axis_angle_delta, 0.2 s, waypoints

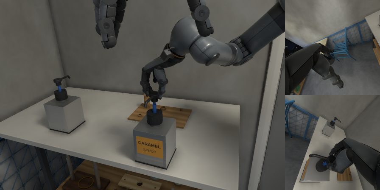R 525 -279 1054, 5 -1 -100, 63 -78 4, 26, tips 17 24 123, 25 66 125, 6 67 124, -14 43 57. L 571 87 1291, 0 0 -100, -100 0 0, 96, tips 17 13 122, 29 -106 123, 6 -107 125, -18 -107 121. Base. Camera 620 357 1322, -8 -92 -39, -99 12 -6

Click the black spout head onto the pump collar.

right position: 0.0 0.0 -0.3; rotation: 0.97 -0.22 -0.13 0.1; gripper: 1.2; thumb: 0.3 2.3 -0.7; index: -0.1 -1.1 -0.3; middle: 0.0 -1.1 -0.4; ring: 0.0 0.0 0.0
base: 0.0 0.0 0.0
